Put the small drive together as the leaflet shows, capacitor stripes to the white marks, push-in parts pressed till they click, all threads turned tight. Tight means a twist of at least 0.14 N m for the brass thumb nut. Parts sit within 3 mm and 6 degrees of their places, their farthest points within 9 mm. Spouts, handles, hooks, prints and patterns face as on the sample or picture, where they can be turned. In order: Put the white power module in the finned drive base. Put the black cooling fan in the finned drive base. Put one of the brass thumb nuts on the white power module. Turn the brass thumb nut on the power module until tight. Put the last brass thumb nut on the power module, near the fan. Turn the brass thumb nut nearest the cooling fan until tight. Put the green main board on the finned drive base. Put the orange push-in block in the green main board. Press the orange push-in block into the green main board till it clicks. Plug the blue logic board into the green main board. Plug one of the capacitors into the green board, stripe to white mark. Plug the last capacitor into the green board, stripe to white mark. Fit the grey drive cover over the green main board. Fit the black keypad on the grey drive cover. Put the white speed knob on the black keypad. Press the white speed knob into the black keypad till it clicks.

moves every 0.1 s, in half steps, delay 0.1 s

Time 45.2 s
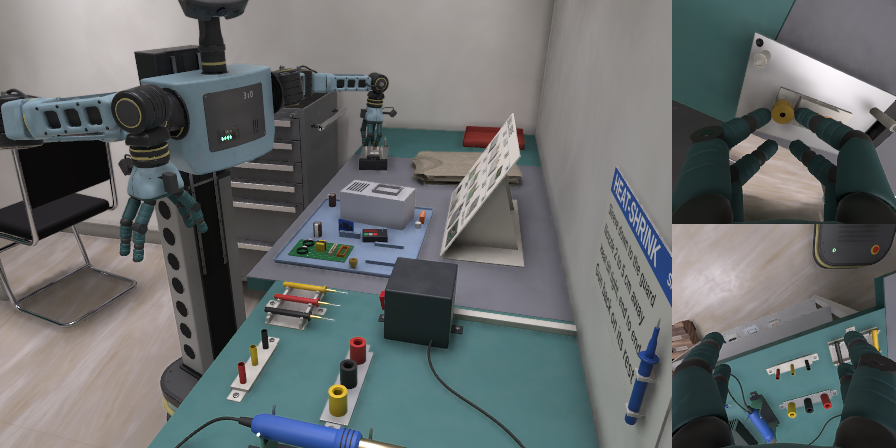C525 R423596448500600500561500580112t519434631i519566631m481566631r481434631e353552476 L529634724488599496525499403023t519519630i519480630m481482631r481517630e466573694

Lt499503501
L501498496500478500500t499503501m500498500
L503494491500436500500t499503501e500506500
L506494487500394502500e498508498
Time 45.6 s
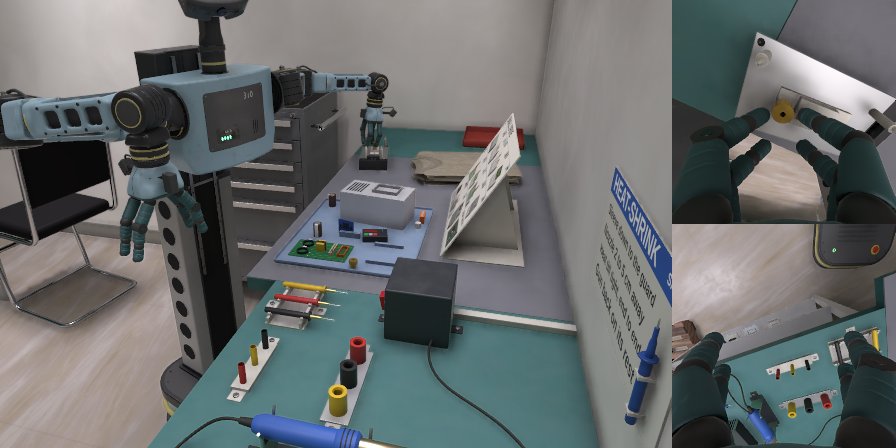C525 R423596448500600500561500580112t519434631i519566631m481566631r481434631e353552476 L529633723489599495534499406027t518522631i519479631m481479631r481521631e466573694

L512494486498368502500t500501500e497514496
L516496487498358502500t500499499e502514498
L518496489498356502500e500516498
L521498492498356502500t501499500e498512498
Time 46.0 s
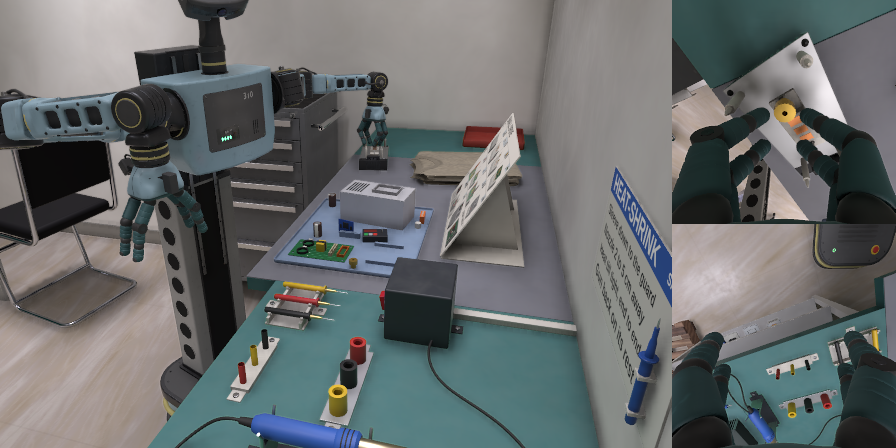C525 R423596448500600500561500580112t519434631i519566631m481566631r481434631e353552476 L531633721494599488588500453027t518522631i519479631m481478631r481521631e466575694

L522498496500356502500e491514497
L520498501500356500500e490512500
L521498504500354500500e487514498
L518500509500354498500e488514500
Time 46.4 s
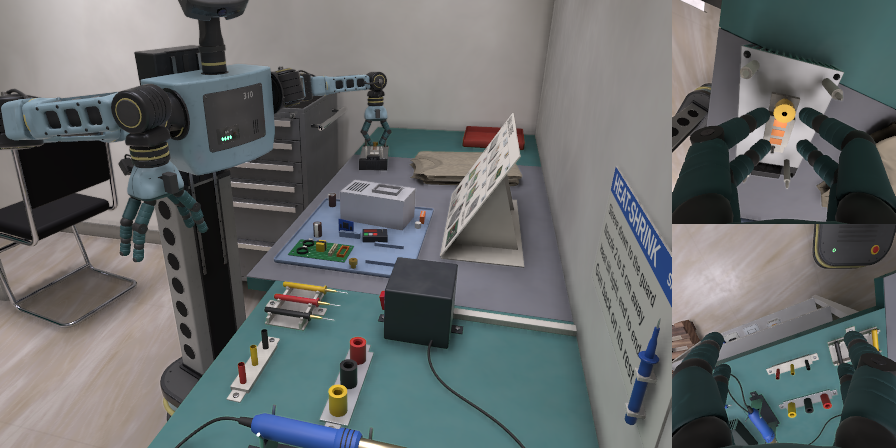C525 R423596448500600500561500580112t519434631i519566631m481566631r481434631e353552476 L535633721504599487596500530027t519522631i519479631m481478631r481521631e465577694

L517502513500354498500e486514498
L511504514500376500500t500495500i500504500m500504500r500496500e487512498
L506504511500414500500
L501502506500454500500t500495500i500504500m500504500r500496500
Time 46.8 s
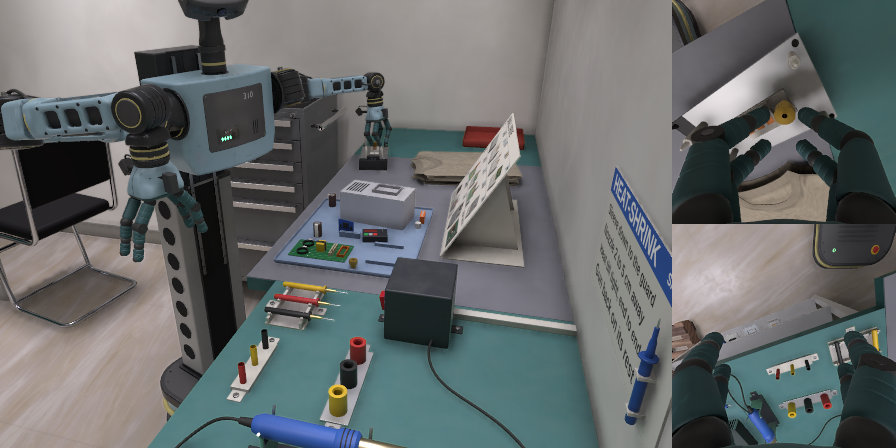C525 R423596448500600500561500580112t519434631i519566631m481566631r481434631e353552476 L537633723511599493554500584021t519518631i519481631m481481631r481519631e463579693

L500500502500480500500t500496500i500504500m500504500r500496500
L496500499500516500500t500497499i500504499m500504499r500496499
L492498491500564500500t500490496i500514495m500514495r500486495
L489500486500608500500t500484492i500523489m500522489r500478489e510494500
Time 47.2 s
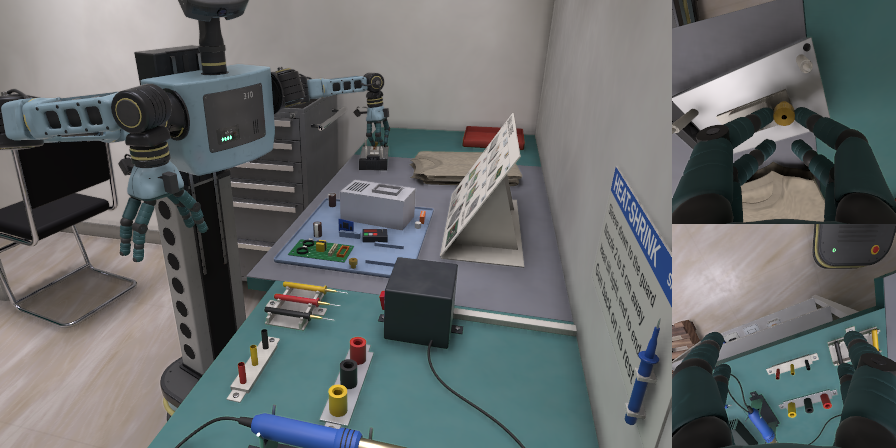C525 R423596448500600500561500580112t519434631i519566631m481566631r481434631e353552476 L537633723511599493551500586017t519516631i519483631m481485630r481515630e463579693

L485498484500636500500e516494501
L482498487500644500500t499484494i500522490m500512494r500488494e516492501
L478498490500646500500t499486495i500521491m500510496r500490496e514490502
L477498494500648500500e513484502
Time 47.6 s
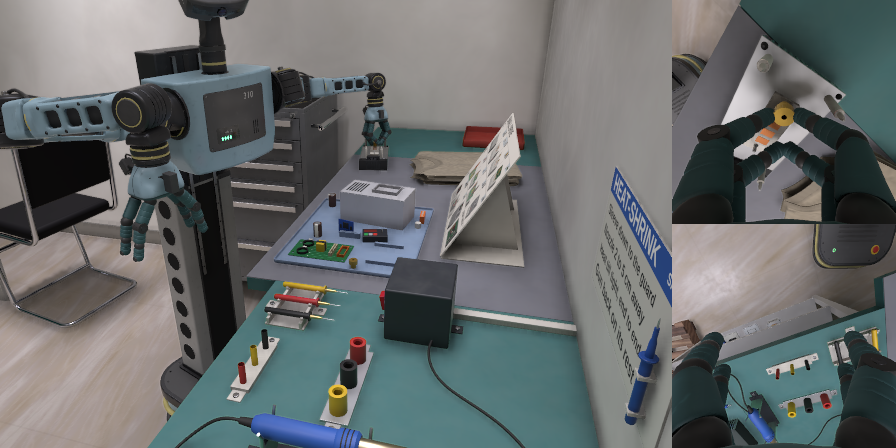C525 R423596448500600500561500580112t519434631i519566631m481566631r481434631e353552476 L535633721503599487597500523014t519515630i519485630m481494627r481505627e465577693

L475498498500648500500i500519492m500509496r500491496e511484502
L476498504500648500500t500487496i500517493m500507497r500493497e511484502
L477498508500648500500t500489496i500515494m500505498r500495498e509484503
L480498512500648500500t500490496i500514494m500504498r500496498e509486503
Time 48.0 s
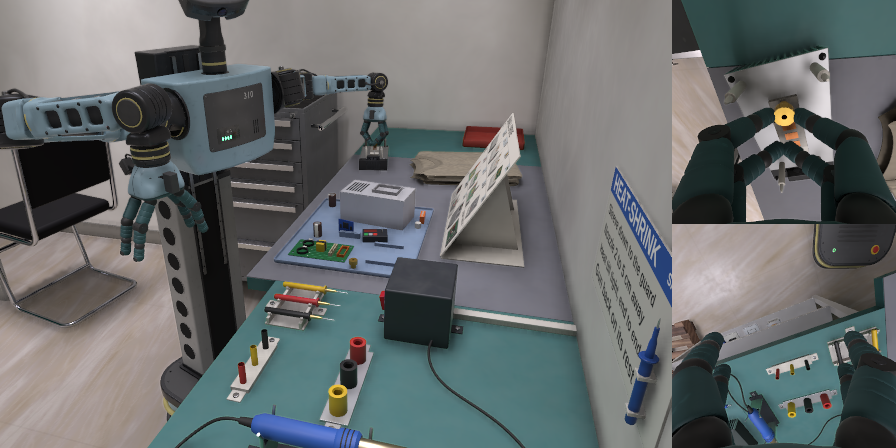C525 R423596448500600500561500580112t519434631i519566631m481566631r481434631e353552476 L531633722493599489584500446014t519515631i519485630m481494627r481506627e467575694

L485498517500648502500t500491497i500512495m500502499r500498499e506482501
L489498516500624502500t500493498i500510497m500501500r500499500e506486501
L492498512500580502500i500510497m500499500r500501500
L495498505500540500500i500509497
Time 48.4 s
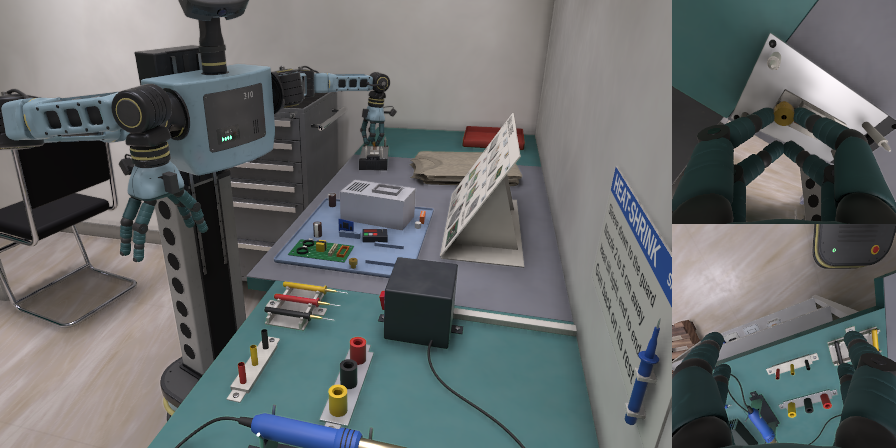C525 R423596448500600500561500580112t519434631i519566631m481566631r481434631e353552476 L530633724487599496534500406015t519515631i519484631m481493628r481507628e467573694

Lt500494498i500508497m500499500r500501500
Lt500495498m500499500r500502500
Lm500498501r500502501
Lt500496499i500506498m500499500r500501500
L498496500t500499500i500502500m500501500r500499500
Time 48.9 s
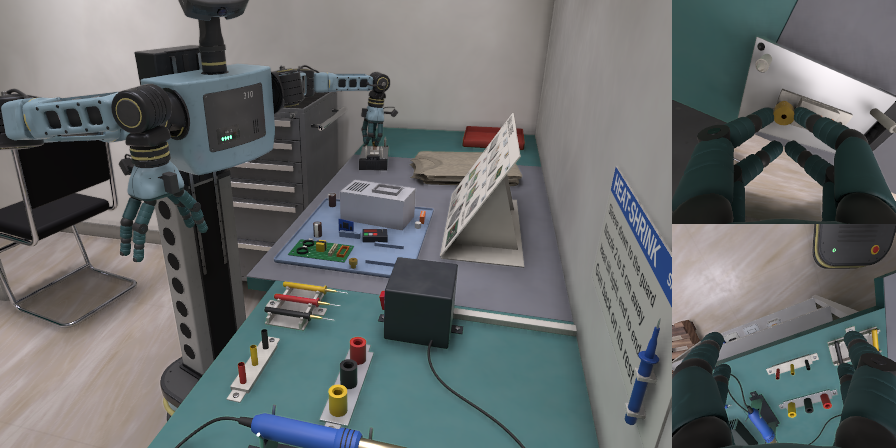C525 R423596448500600500561500580112t519434631i519566631m481566631r481434631e353552476 L529633724487599497524500403016t519516631i519484631m481491628r481509628e467572694

L498494498500492500500t500501500i500499500m500500499r500500499
L499494494500456500500t500503500i500497500m500497500r500502500
L502494487500412500500t500505499i500495499m500495500r500505500e500508500
L507496483500378500500t500505500i500494500m500491502r500509502e498516498
L511498482500362500500t499503500i500497500m500491502r500509502
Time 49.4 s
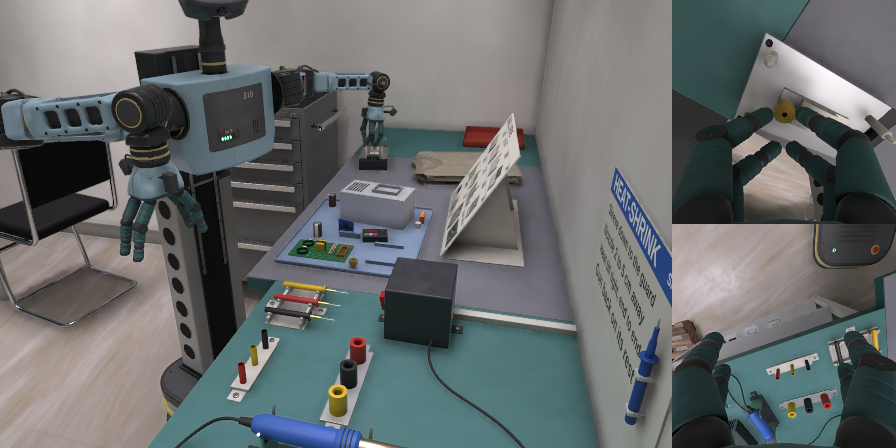C525 R423596448500600500561500580112t519434631i519566631m481566631r481434631e353552476 L529633724488599495541500409022t519519631i519481631m481489628r481510628e467572694

L516500485500358500500m500492502r500508502
L518500489500356500500m500495502e489516498
L521500494500354500500r500504501e489514498
L522498498500354500500m500498501r500502501e489518498
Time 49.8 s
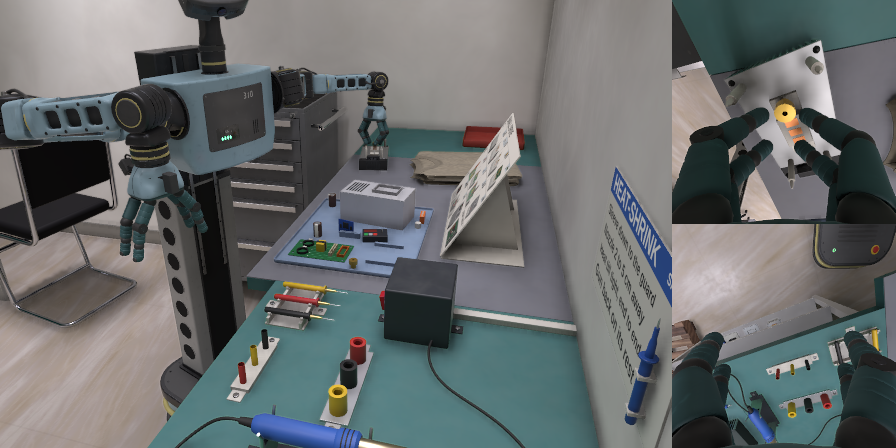C525 R423596448500600500561500580112t519434631i519566631m481566631r481434631e353552476 L532633721495599488592500462027t518522631i519478631m481480630r481519630e466575694

L521498503500354500500e487514498
L519500507500356498500e486514498
L516502511500356498500e486514498
L513504514500362498500t500495500i500504500m500505500r500495500e486512498
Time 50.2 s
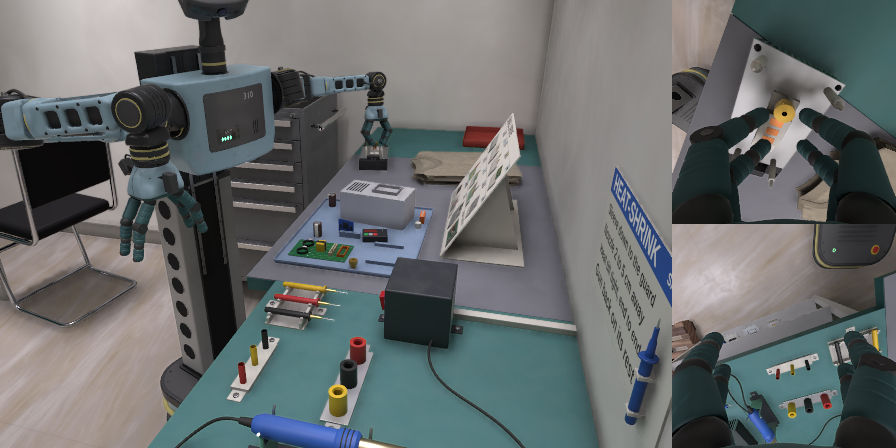C525 R423596448500600500561500580112t519434631i519566631m481566631r481434631e353552476 L536633721506599489588500548027t518522631i519478631m481479631r481521631e464578693

L508504513498394500500e489508498
L504502510498434500500t500495500i500504500m500505500r500495500e496506499
L501500504500468500500t500496500i500504500m500504500r500496500
L498498500500494500500t500497499i500504499m500504499r500496499
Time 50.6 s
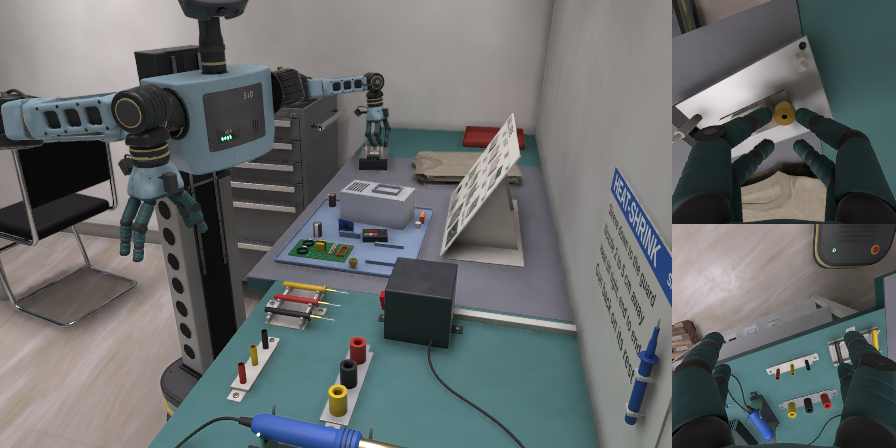C525 R423596448500600500561500580112t519434631i519566631m481566631r481434631e353552476 L538633723511599493550500587019t518517631i519482631m481483631r481517631e463579693

L495498495500540500500t500492497i500513496m500513495r500488495
L492498487500588500500t500486493i500520490m500520490r500480490
L487500484500624500500t500487494i500519491m500517492r500484492e510492500
L483498485500640500500t500487495i500518492m500510495r500490495e516494501
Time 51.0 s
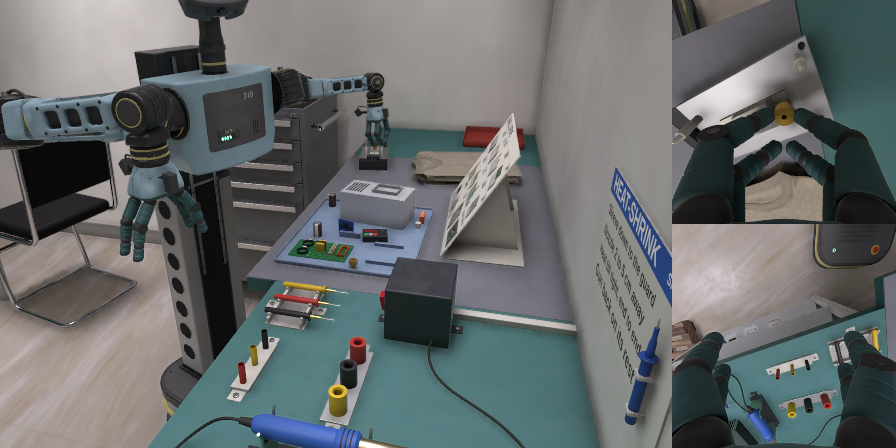C525 R423596448500600500561500580112t519434631i519566631m481566631r481434631e353552476 L537633723510599491562500579015t518515630i519485630m481494627r481507627e463578693

L480498489500646500500e514494500
L476498492500648500500t500486495i500519492m500511495r500489495e514490502
L475498496500648500500e511484502
L474498500500648500500e509482503
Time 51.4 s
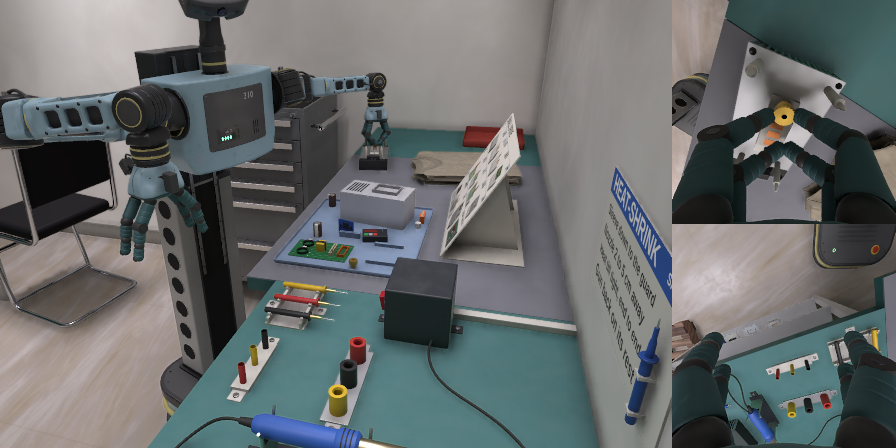C525 R423596448500600500561500580112t519434631i519566631m481566631r481434631e353552476 L534633721501599487599500513014t518515630i519485630m481495627r481506627e465577693

L477498506500648500500t500487496i500517493m500509496r500491496e509482503
L477498510500648500500t500488496i500516494m500508497r500492497e504486501
L482498515500648500500t500489496i500515494m500507497r500493497e509484503
L487498517500640500500t500491497i500513495m500505498r500495498e504488501
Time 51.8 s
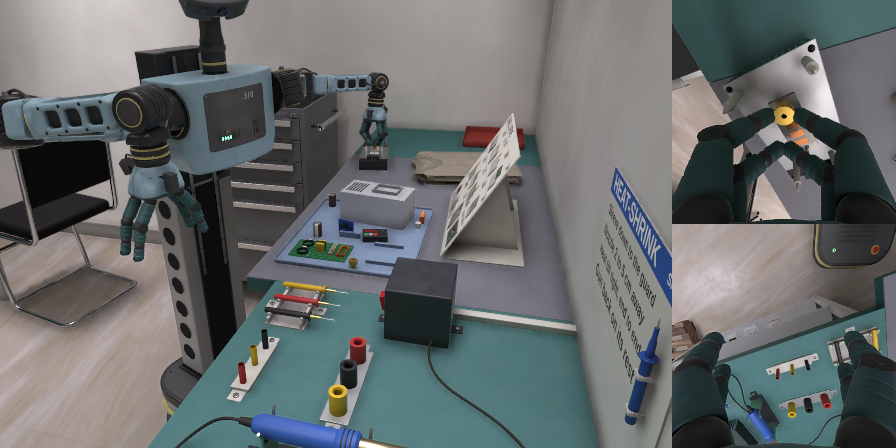C525 R423596448500600500561500580112t519434631i519566631m481566631r481434631e353552476 L531633722491599491572500430014t519515631i519484630m481494628r481506628e467574694

L490498514500602500500t500493498i500511496m500502499r500498499e502488502
L495498509500560500500t500494498i500509497m500501500r500499500
Lt499495498i500508497m500499500r500501500
Li500507498m500499500
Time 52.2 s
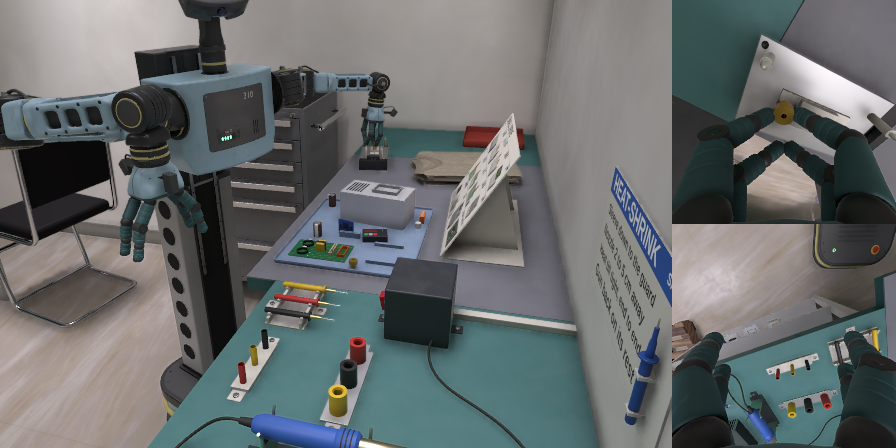C525 R423596448500600500561500580112t519434631i519566631m481566631r481434631e353552476 L529633724487599496527500404015t519515631i519484631m481494628r481507628e467573694

Lt500496498i501506498m500498500r500502500
Lt500495499m500499500r500501500
Lt500497499i500503499
L498494500t499500500i500501500m500501500r500499500
L499494496500476500500t500502500i500498500m500499500r500501500
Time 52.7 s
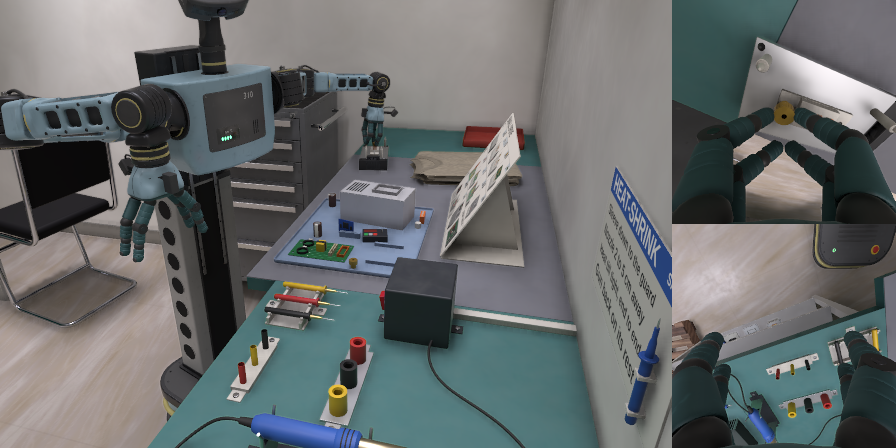C525 R423596448500600500561500580112t519434631i519566631m481566631r481434631e353552476 L529633724487599497524500403016t519516631i519484631m481492628r481509628e468572694

L500494490500434500500t500504500i500496500m500496500r500504500
L504496485500394500500t500505500i500494500m500490501r500509501e496510499
L507498483500368500500i500496500m500490502r500510502e496518499
L513500483500358500500t500502500i500498500m500491502r500508502e496520499
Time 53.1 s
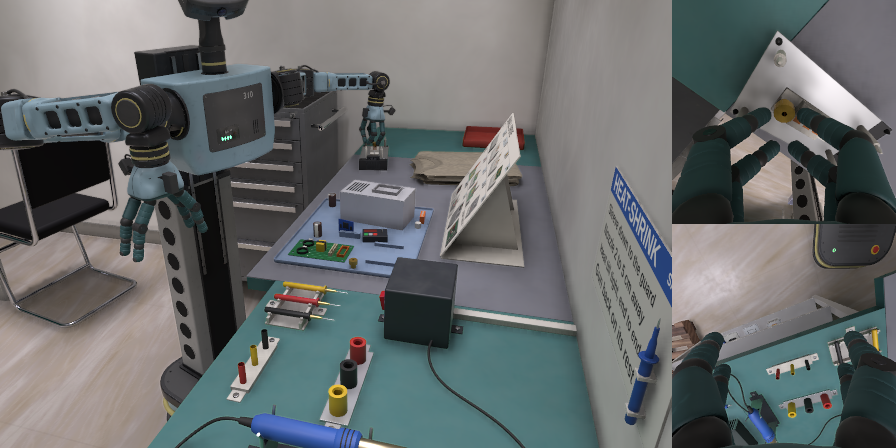C525 R423596448500600500561500580112t519434631i519566631m481566631r481434631e353552476 L530632723489599493556500417025t518521631i519479631m481486629r481514629e467572694

L516500487500354500500r500506502e494518499
L519500491500354500500m500496501e492516499
L521498494498354500500e489516498
L522498500498356500500e491516497
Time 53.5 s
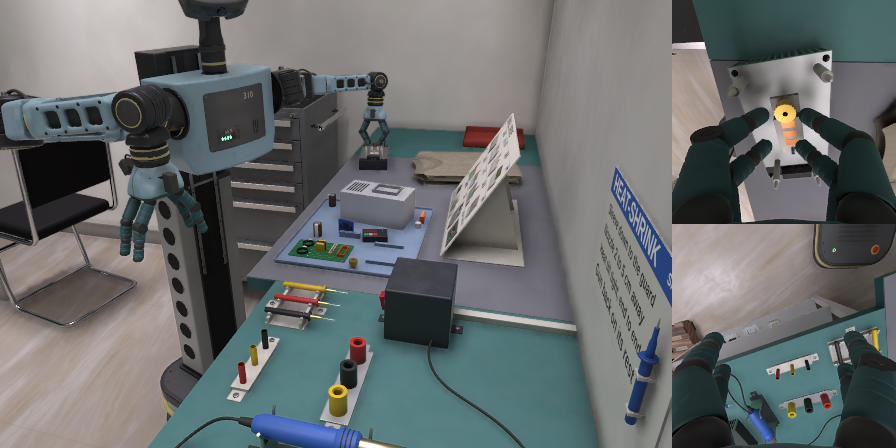C525 R423596448500600500561500580112t519434631i519566631m481566631r481434631e353552476 L533633721498599487600500491028t518522631i519478631m481479631r481521631e466576694

L521498504500356500500r500501500e489516498
L518500511500354500500
L515504514500354500500
L511504514500376498500t500495500i500505500m500505500r500495500
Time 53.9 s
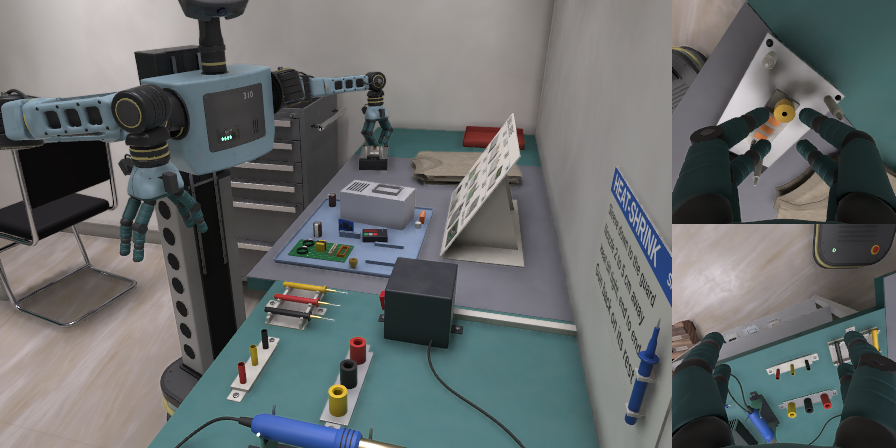C525 R423596448500600500561500580112t519434631i519566631m481566631r481434631e353552476 L536633722507599489583501556028t518522631i519478631m481479631r481521631e465578693

L506504511500414498500r500495500e487508498
L501500506500454498500t500495500i500505500r500495500
L500500502500480500500t500499500i500501500m500501500r500499500
L497498496500516500500t500493497i500511496m500511496r500489496
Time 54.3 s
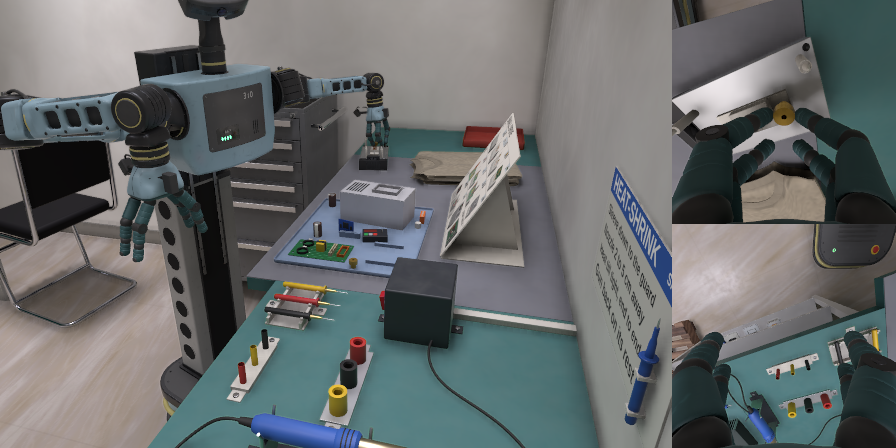C525 R423596448500600500561500580112t519434631i519566631m481566631r481434631e353552476 L538633723512599493548500588019t518517631i519482631m481483631r481517631e463579693

L494500491500564500500t500485494i500523490m500522490r500478490
L489498486500608500500t500480491i500529485m500528485r500472485e513492502
L485498484500636500500t500482491i500526486m500519489r500481489e516492501
L482498487500644500500t500483493i500524488m500515493r500486493e516492501
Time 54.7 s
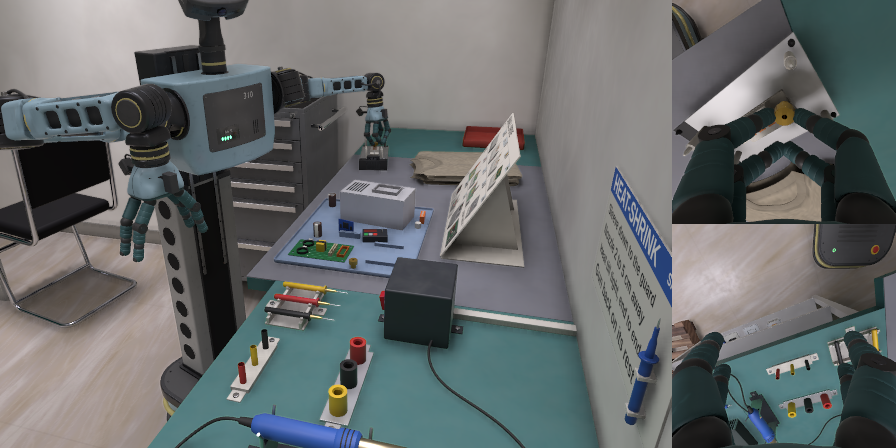C525 R423596448500600500561500580112t519434631i519566631m481566631r481434631e353552476 L537633722509599490574500567014t518515630i519485630m481495627r481505627e463578693

L478498490500646500500t500485494i500522490m500512494r500488494e514488502
L477498494500648500500t500486495i500521491m500511495r500489495e514486502
L475498498500648500500t500487495i500520491m500510495r500490495e513486502
L476498504500648500500i500519492m500509496r500491496e513486502
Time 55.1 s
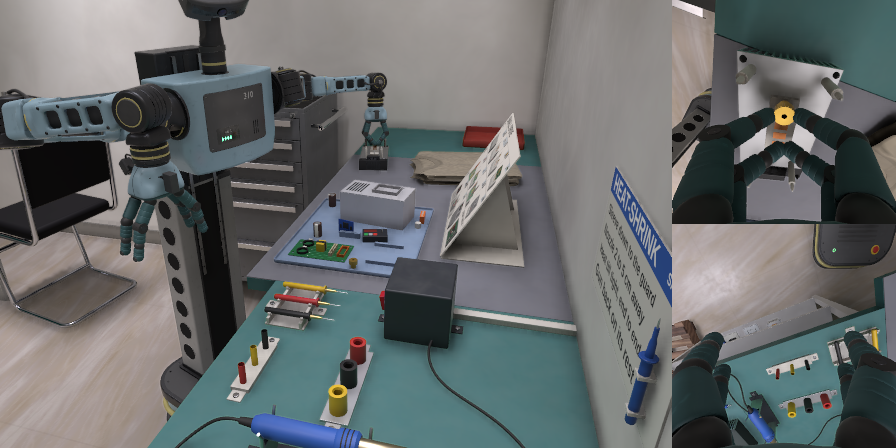C525 R423596448500600500561500580112t519434631i519566631m481566631r481434631e353552476 L533633721499599486600500494014t519515630i519485630m481495627r481506627e466576694

L477498508500648500500t500488496i500517493m500508497r500492497e506484501
L480498512500648500500t500489496i500516493m500507497r500493497e504484501
L485498517500648500500i500516494m500506497r500494497e504484501
L489498516500624500500t500491497i500514495m500504498r500495498e504490501
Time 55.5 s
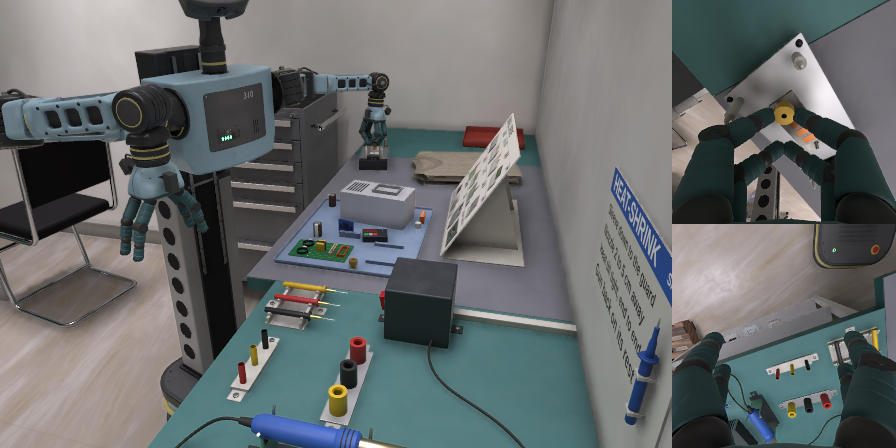C525 R423596448500600500561500580112t519434631i519566631m481566631r481434631e353552476 L530633723489599492557500417014t519515630i519485631m481494628r481506628e467574694

L494498511500580500500t500492497i500513495m500503498r500496498e504490501
L497498505500540500500t500492498i500512496m500503499r500497499e500496500
Lt500493498m500502499r500498499
Li500511496
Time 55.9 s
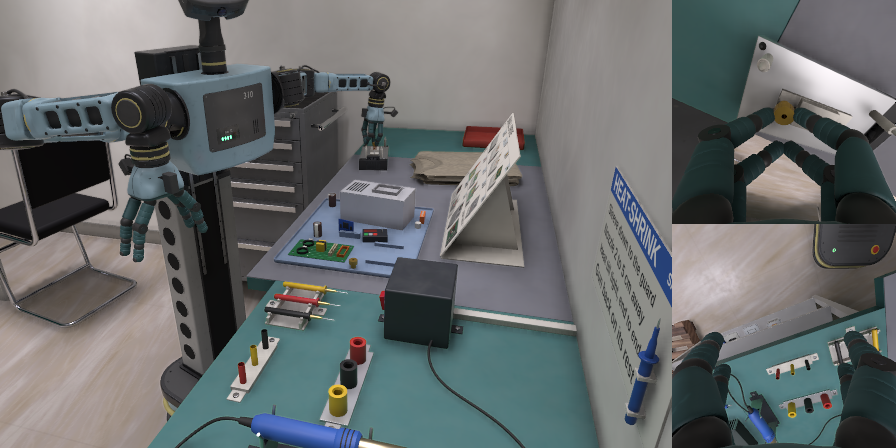C525 R423596448500600500561500580112t519434631i519566631m481566631r481434631e353552476 L529633724487599496525500403015t519515631i519484631m481493628r481506628e468572694

Lt500494498i500510496m500501499r500499499
Lt500496499i500507498m500501500r500500499
L498496500t500498500i500503499m500501500r500499500
L498494498500492500500t500501500i500499500m500499500r500501500
L499494494500456500500t500503500i500497500m500497500r500503500
L502494487500412500500t500505499i500495500m500495500r500505500
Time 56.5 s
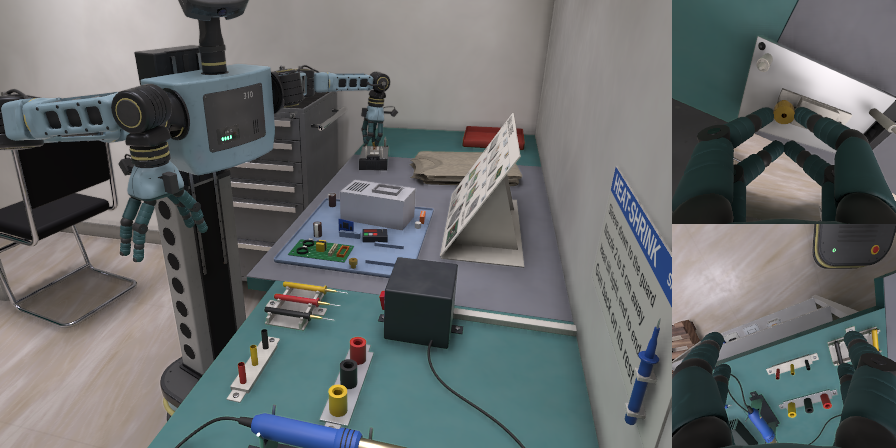C525 R423596448500600500561500580112t519434631i519566631m481566631r481434631e353552476 L529633724487599496529500404019t519518631i519482631m481492628r481508628e468572694

L507496483500378500500t500506500i500495500m500490502r500510502e496512499
L511498482500362500500t500503500i500497500m500490502r500510502e496520499
L516500485500358500500m500491502r500509502e491520497
L516500489500356500500e487516498
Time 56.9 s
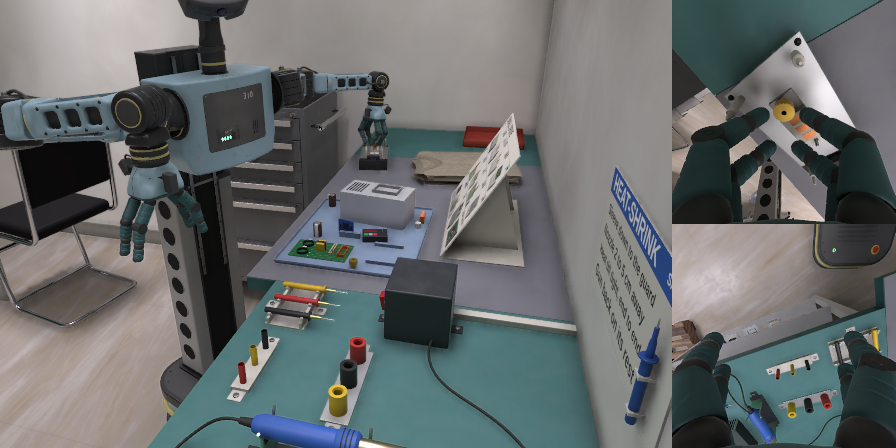C525 R423596448500600500561500580112t519434631i519566631m481566631r481434631e353552476 L531632721492599489583500445028t519522631i519478631m481482630r481518630e467575694

L519500495500354500500r500503501e489518498
L520498499500354500500m500498501r500502501
L521498503500354500500
L519500507500356500500e486510498
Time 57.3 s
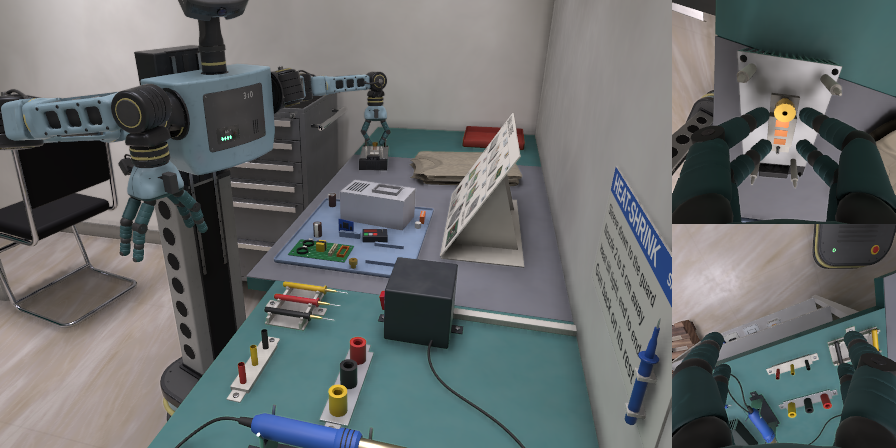C525 R423596448500600500561500580112t519434631i519566631m481566631r481434631e353552476 L535632721502599487598500520028t519522631i519478631m481479631r481521631e465577694

L518502511500356500500e487512498
L515504514500362498500t500495500i500506500m500505500r500495500e487516498
L508504513500394498500
L504502510500434498500t500495500m500506500r500495500
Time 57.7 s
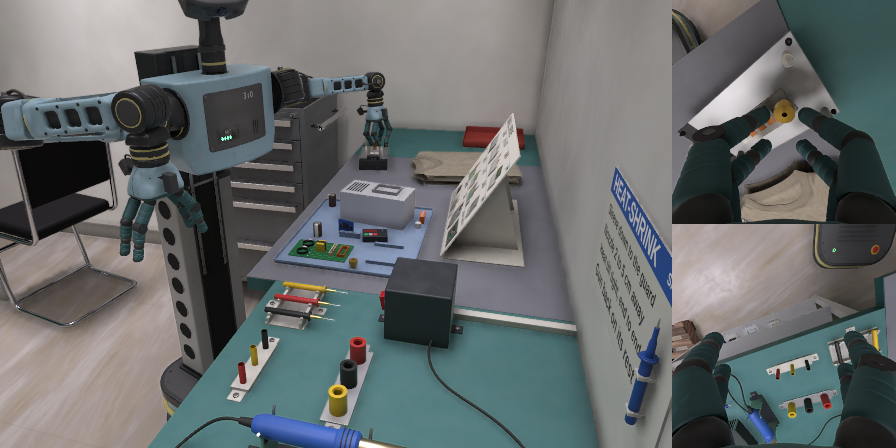C525 R423596448500600500561500580112t519434631i519566631m481566631r481434631e353552476 L537633722510599492564500577023t519520631i519481631m481481631r481520631e464578693

L501500504500468500500t500499500m500502500r500498500
L498500500500494500500t500493498i500512496m500511496r500489496
L495500495500540500500t500486494i500523489m500521490r500479490
L492500489500588500500t500482492i500528486m500525487r500475487e513496502
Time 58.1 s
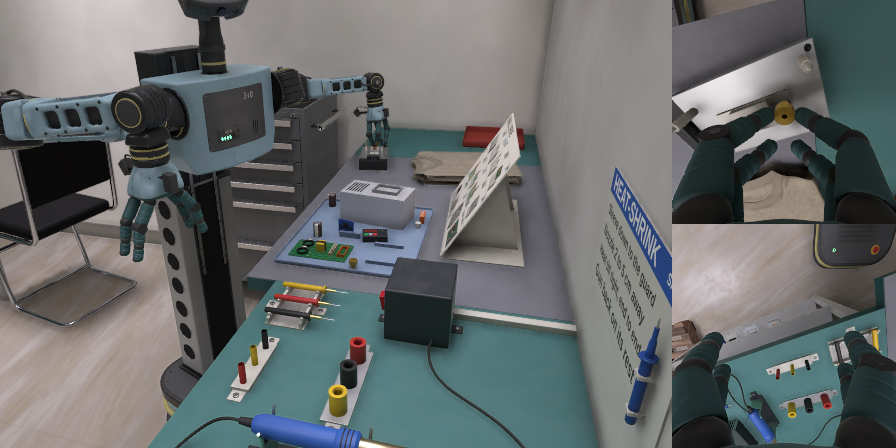C525 R423596448500600500561500580112t519434631i519566631m481566631r481434631e353552476 L537633723512599493551500586015t519516631i519485631m481492628r481508628e462579693

L487498486500624500500t500485493i500524488m500515492r500485492e514494502
L483498485500642500500t499486494i500523489m500512494r500488494e516494501
L480498489500646500500t499487495i500521490m500511495r500490495e514488502
L476498492500648500500i500520491m500510496r500490496e513486502
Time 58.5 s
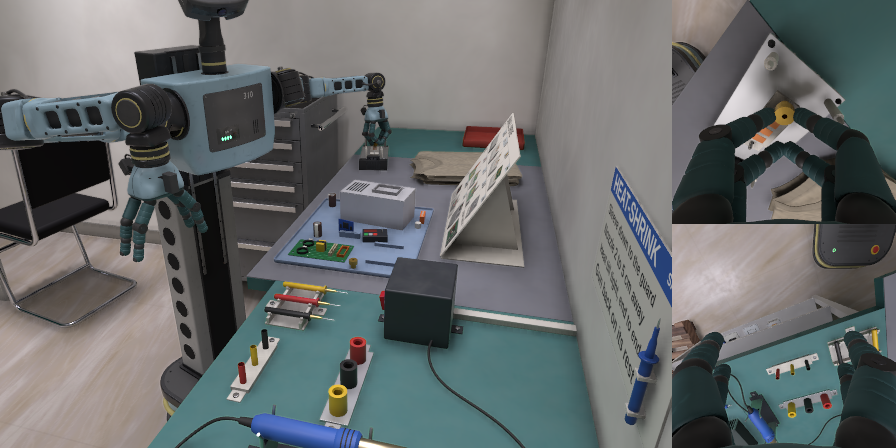C525 R423596448500600500561500580112t519434631i519566631m481566631r481434631e353552476 L535633721504599487594500533014t519515630i519485631m481495627r481506627e465578693

L475498496500648500500r500491496e511482502
L476498500500648500500t500488496i500519492m500509496r500491496e511484502
L477498506500648500500t500489496i500518492m500508496r500492496e511484502
L479498510500648500500i500517493m500507496r500493497e506484501
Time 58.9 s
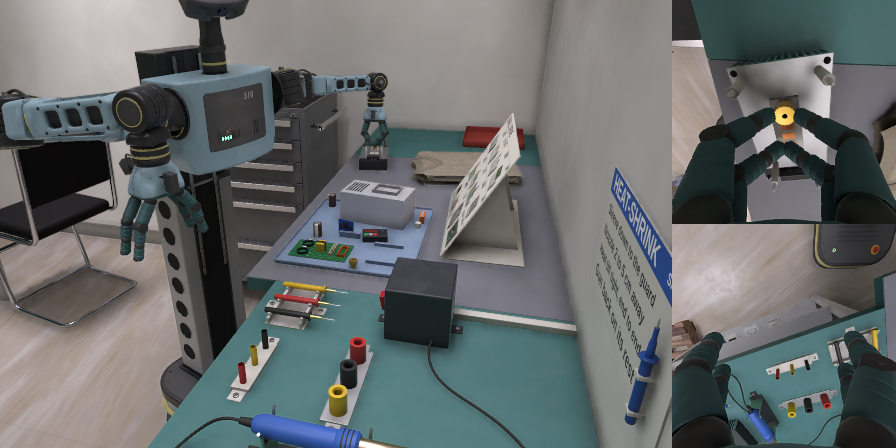C525 R423596448500600500561500580112t519434631i519566631m481566631r481434631e353552476 L532633721494599488589500455014t519516630i519485631m481495628r481506627e466575694

L482498513500648500500t500490497i500516494m500506497r500494498e509484503
L487498517500640500500i500515494m500505498r500495498e504486501
L492498514500602500500t500491497i500515494m500504498r500495498
L495498507500560502500t500492497i500514494m500503498r500496498
